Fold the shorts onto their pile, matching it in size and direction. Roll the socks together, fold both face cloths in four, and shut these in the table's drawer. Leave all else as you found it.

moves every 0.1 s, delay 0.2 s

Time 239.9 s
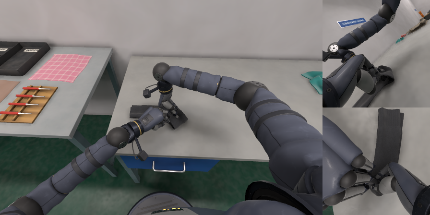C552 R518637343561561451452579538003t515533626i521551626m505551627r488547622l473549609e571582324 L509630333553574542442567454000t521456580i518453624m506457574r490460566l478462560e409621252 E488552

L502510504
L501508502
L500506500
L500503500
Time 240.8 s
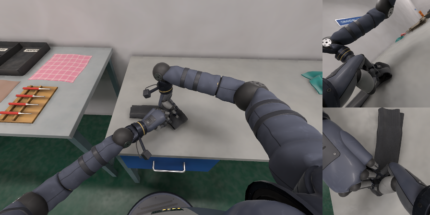C552 R518637343561561451452579538003t515533626i521551626m505551627r488547622l473549609e571582324 L510635336553574542442567454000t521456580i518453624m506457574r490460566l478462560e410621254 E488552

R496496503t500497498i500514500m500513500r500516500l499517501
R494497504t500495499i500513500m501512499l500511500 Li499498501
R493497506501500500500i500509499m501509499r501507500
R491497507502500501500i500502499m500503499r500503500l501503499 Li500499500
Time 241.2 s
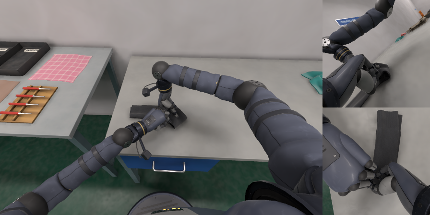C552 R517636344561561451452579538007t515534625i521556626m503556626r487555622l472556610e570581325 L510635336553574542442567454000t521456580i518453624m506457574r490460566l478462560e410621254 E488552

R490496507503500503500i500499500m500499500
R490493508505500506500
R491490508506500508500m500499500l500501500 Li500501500
R493487506508500510500i500499500 Li500502500
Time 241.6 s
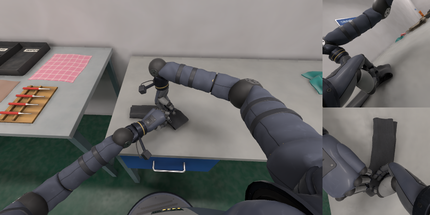C552 R513634347560564452450577540022t515529625i521566625m504565625r487565622l472566609e567580325 L511635336553574542442567454000t521456580i517452624m506457574r490460566l478462560e410621254 E488552

R495484504510500512500t500501500 Li500501500
R498483501510500514500 Li500499500
R501484499510500513500
R502490499506500508500
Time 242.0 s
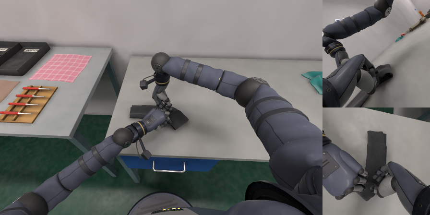C552 R509629350549578461439563549021t515529625i521564626m504564625r487565622l472566609e572579325 L511635336553574542442567454000t521456580i518453624m506457574r490460566l478462560e410621254 E488552

hold
Li499498501
hold
R500500499500500500500t500496500i500503500m500503500r500504500l500504500
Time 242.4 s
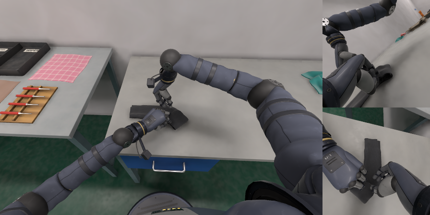C552 R508625351539587469432550554020t515530625i521564626m504564625r487565622l472567609e580579323 L510635336553574542442567454000t521456580i518454624m506457574r490460566l478462560e410621254 E488552

R503499498502500502500t500488500i500512500m500512500r500512500l500512500
R505498496504499505500t500480500i500520500m500520500r500518500l499519500
R507497494506499508500t500476500i500524500m500520501r500523500l499522499
R510497492508499510500m500516500l501515498
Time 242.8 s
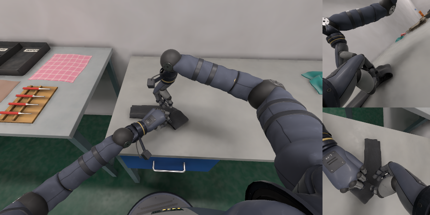C552 R509625350538587470432548554028t515525625i521569626m504569625r487570622l472571609e581579322 L511635336553574542442567454000t521456580i517452625m506457574r490460566l478462560e410621254 E488552

R511497491509498512500
R510498491508498512500l501502499
R509498493508499511500
R508500494508499511500
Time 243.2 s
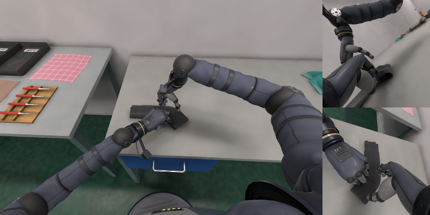C552 R512624347525595481424531557074t515502625i521592626m504591626r487592622l472594608e594580316 L511635336553574542442567454000t521456580i517452625m506457574r490460566l478462560e410621254 E488552

R508501494508498512500e529499478
R508501493508498512500e528497477
R508502494508499512500
R507503495508499511500
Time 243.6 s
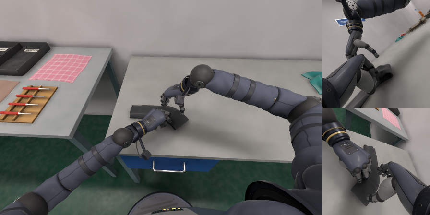C552 R515624345508600494419510558076t515501625i521592626m504592626r487592622l473591609e607581307 L511635336553574542442567454000t521456580i517452625m506457574r490460566l478462560e410621254 E488552

R505503496506499509500
R503502497504499506500
hold
R500501500501500501500
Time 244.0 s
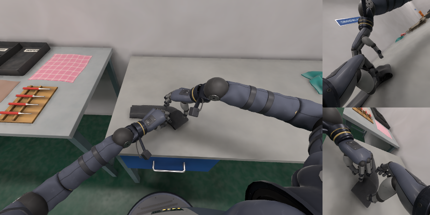C552 R517624343493600505418491557076t515501625i521592626m504592626r487592622l473591609e616580297 L510635336553574542442567454000t521456580i517452625m506457574r490460566l478462560e410621254 E488552

hold
hold
R500502502499502499500t500503500i500497500m500496500r500496500l499496501
R500504504499504499500t500511500i500490500m500488500r500489500l499495501
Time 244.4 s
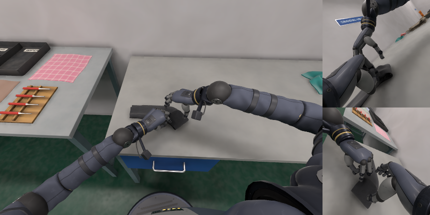C552 R518625343489599508418486556076t515501625i521592626m504592626r487592622l473591609e618580296 L510635336553574542442567454000t521456580i517452625m506457574r490460566l478462560e410621254 E488552

R499507505498507499500i500490500l499497500
R499510506498509498500t500508500i500497500m500495500r500495500l499501499
R500511506498509497500t500502500i500496500m500498500r500498500l499503498
R499511506498509497500i500499500l499500498
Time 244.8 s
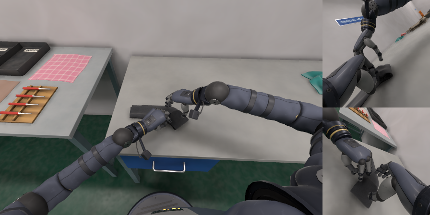C552 R518627344490599507422488561058t515510625i521584626m504582626r487583622l473583611e616582296 L510635336553574542442567454000t521456580i517452625m506457574r490460566l478462560e410621254 E488552

R499512505499508498500t500505499i500496499m500497499
R499513503499506499500t500501500i500499500m500499500l500500498
R499513501499504499500i500499500m500501500
R499512501499502499500m500501500
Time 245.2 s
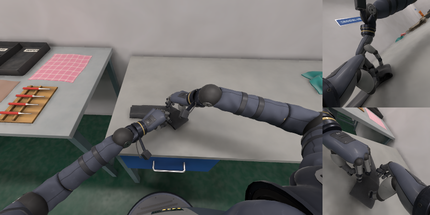C552 R518632347495600505430493571053t515513625i521581626m504580625r487581622l473582610e613586298 L511635336553574542442567454000t521456580i517452625m506457574r490460566l478462560e410621254 E488552

R499510500499502499500
R499507500
hold
hold
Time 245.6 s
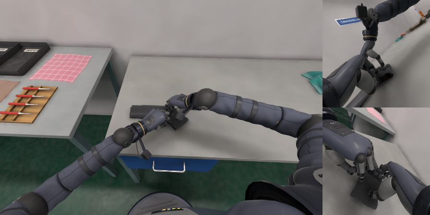C552 R517637347496600503434495575052t515513625i521580626m504580625r487581622l473583609e611589298 L511635336553574542442567454000t521456580i517452625m506457574r490460566l478462560e410621254 E488552

R500500500
hold
Rt500504500i500496500m500496500r500496500l500495500
Rt500505500i500495500m500495500r500495500l500494500
Rt500505500i500495500m500495500r500495500l500494500
Rt500505500i500495500m500495500r500495500l500494500
Rt500505500i500494500m500495500r500495500l500495500
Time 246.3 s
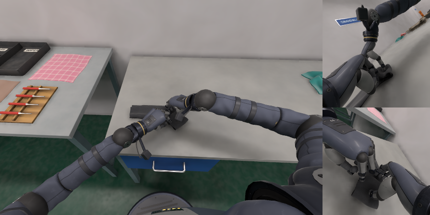C552 R517638347497600503434495575047t515515625i521577626m504577625r487578622l473579609e610589298 L510635336553574542442567454000t521456580i517452625m506457574r490460566l478462560e410621254 E488552

Rt500505500i500494500m500495500r500495500l500495500
Rt500505500i500494500m500495500r500495500l500495500
Rt500505500i500494500m500495500r500495500l500495500
Rt500506500i500494500m500495500r500495500l500495500
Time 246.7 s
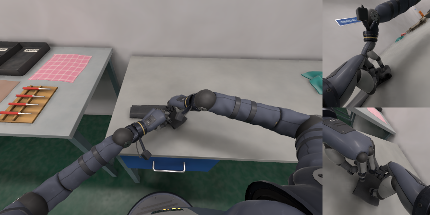C552 R517638347497600503434495575035t515521625i521570626m504571625r487572622l473572609e610589298 L510635336553574542442567454000t521456580i517452625m506457574r490460566l478462560e410621254 E488552

Rt500506500i500494500m500495500r500495500l500495500
Rt500506500i500494500m500495500r500495500l500495500
Rt500506500i500494500m500495500r500495500l500495500
Rt500507500i500494500m500495500r500495500l500495500
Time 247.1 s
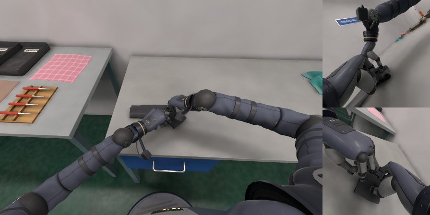C552 R517638347497600503434495575022t515527625i521563626m504565625r487566622l472566609e610589298 L510635336553574542442567454000t521456580i517452625m506457574r490460566l478462560e410621254 E488552

Rt500507499i500493499m500495500r500495500l500495500
Rt500508499i500493499m500495500r500494500l500495500
Rt500507499i500493499m500495500r500494500l500495500
Rt500507499i500494499m500494499r500494500l500495500
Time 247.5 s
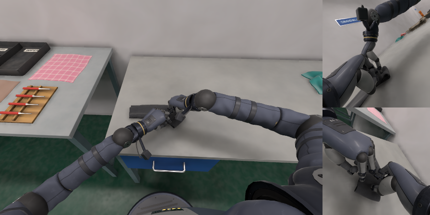C552 R517638347497600503434495575010t515533625i521556626m504558625r487559622l472559609e610589298 L510635336553574542442567454000t521456580i517452625m506457574r490460566l478462560e410621254 E488552

Rt500503499i500493498m500494499r500494500l500495500
Ri500497499m500494499r500494500l501495500
Rm500494499r500495500
Rt500506498m500496499
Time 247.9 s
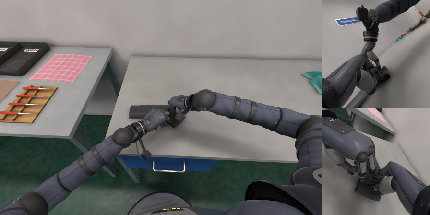C552 R517638347497600503434495575006t515533626i522553626m504554626r487553622l472554609e610589298 L510635336553574542442567454000t521456580i517452625m506457574r490460566l478462560e410621254 E488552

Rt501511497i499495498m500498498l500499500
Rt501515496i499493498m501498498
hold
hold
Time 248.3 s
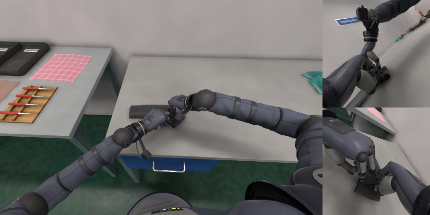C552 R517638347497600503434495575005t515532625i521553626m504552626r487547622l473549609e610589298 L510635336553574542442567454000t521456580i517452625m506457574r490460566l478462560e410621254 E488552

hold
Rm500496498
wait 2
Ri499493497 L498497498
L496494496
L493492493
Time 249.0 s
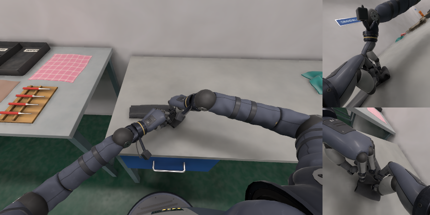C552 R517638347497600503434495575004t515533625i522553626m504553626r487547622l472549609e610589298 L510635336553574542442567454000t521456580i517452625m506457574r490460566l478462560e410621254 E488552

L491491491
L489492489
L489493488
L489496487
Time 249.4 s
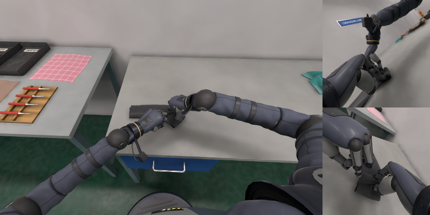C552 R517638347497600503434495575004t515534625i521553626m504553626r487547622l472549609e610589298 L507631332553574542442567454000t521456580i517452625m506457574r490460566l478462560e408621251 E488552

L489497487
L491499489
L494500493
L498499497
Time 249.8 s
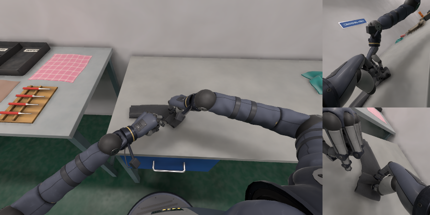C552 R517638347497600503434495575004t515534625i521553626m504553626r487547622l472549609e610589298 L503630327552574542442567454000t521456580i517452625m506457574r490460566l478462560e402620246 E488552

hold
hold
R500499500498500498500t501515496i499492497
R500498499496500496500t501519494i499490496m500495497
R500497499493499493500
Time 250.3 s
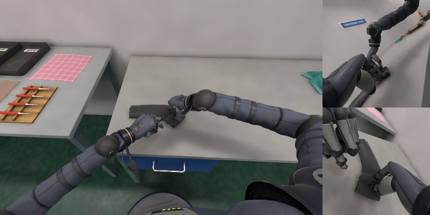C552 R517638347497600503434495575004t515534625i521553626m504553626r487547622l472549609e610589298 L501630325553574542442567454000t521456580i517452625m506457574r490460566l478462560e401619244 E488552

R500496499491499492500i499489496
R500496498491499491500
R501497498490499491500
R501497497490499491500
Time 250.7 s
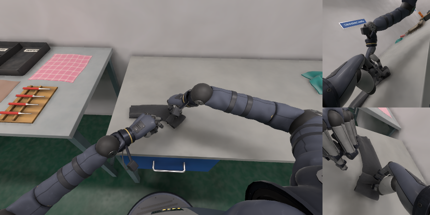C552 R518637347506600494433508574004t515534625i521553626m504553625r487547622l472549609e607588303 L501630325553574542442567454000t521456580i517452625m506457574r490460566l478462560e401619244 E488552

R501497497490499491500
R501498497491499491500
R501498496491499491500
R502499496490498491500
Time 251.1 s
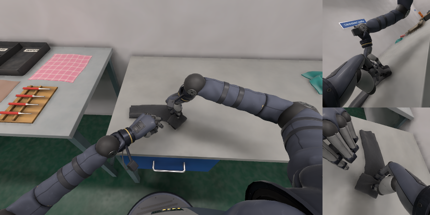C552 R519636345519596479435529570004t515534625i521553626m504553625r487547622l472549609e600587309 L501630325553574542442567454000t521456580i517452625m506457574r490460566l478462560e401619244 E488552

R502499497490498490500
R501500496491499490500
R501500496491499491500
R501501497491499491500
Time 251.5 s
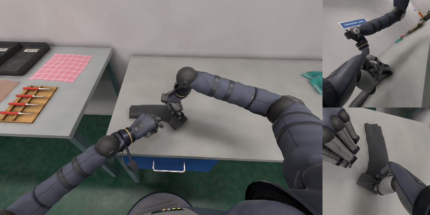C552 R520635343531589467438545564004t515534625i521552626m504553625r487547622l472549609e593586314 L501630325553574542442567454000t521456580i517452625m506457574r490460566l478462560e401619244 E488552

R502502498491498491500
R501502498491498491500e482496510
R500502498491498490500
R501503497491498490500
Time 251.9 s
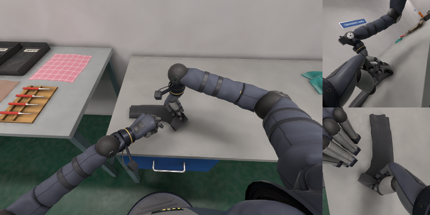C552 R521635341546577455445564554003t515534625i521552626m504553625r487547622l472549609e586585318 L501630325553574542442567454000t521456580i517452625m506457574r490460566l478462560e401619244 E488552

R501503497491498491500e483494508
R501502498493499493500
R500501499496499495500e490494505
hold
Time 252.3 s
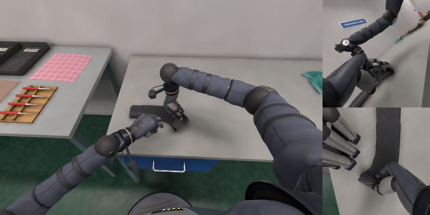C552 R522635340556564448453577544003t515534625i521552626m504552625r487547622l472549609e578583322 L501629325553574542442567454000t521456580i517452625m506457574r490460566l478462560e401619244 E488552

R500500500
R500500500500500500500
hold
R500500500
R500501500e500496502 L503500500
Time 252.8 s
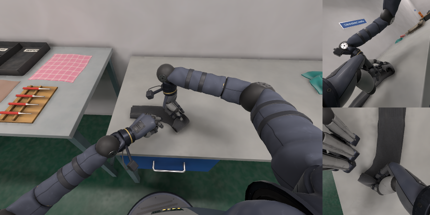C552 R522636339561558445458582539003t515534625i521552626m504552625r487547622l472549609e575582323 L501630325553574542442567454000t521456580i517452625m506457574r490460566l478462560e401619244 E488552

Re500494503 L507499501
R501502500499499500500 L511499501
R501502501499498500500e499495502 L514499501
R500503500e498495502 L515498502
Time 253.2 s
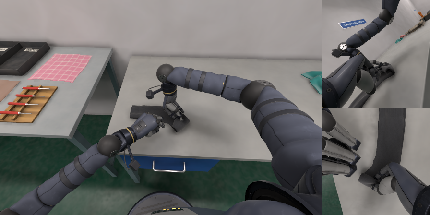C552 R522636339561558445458582539003t515534625i521552626m504552625r487547622l472549609e576580324 L503629326553574542442567454000t521456580i517452625m506457574r490460566l478462560e402620245 E488552

R499502500500499500500 L515498502
R500502499 L512499501
R501502500500499500500 L508499501500500501500
hold
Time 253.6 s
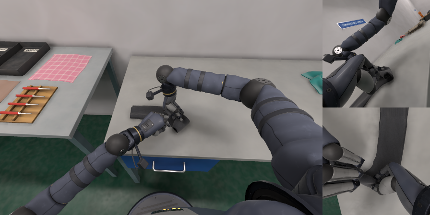C552 R522637339562557446457582537003t515534625i521552626m504552625r487547622l472549609e575579324 L510629326553574542442567454000t521456580i517452625m506457574r490460566l478462560e409623246 E488552

R500500500 L501499500
hold
hold
L502501501
L505501503
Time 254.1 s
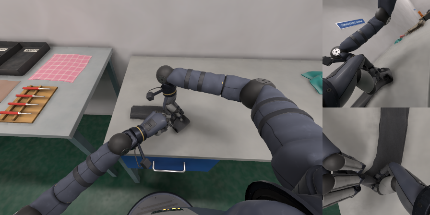C552 R523638339562557446457582537003t515534625i521552626m504552625r487547622l472549609e575579324 L511628327552575542441567454000t521456580i517452625m506457574r490460566l478462560e412624247 E488552

L508502505
L509504506
L509506506500500499500
L508507505
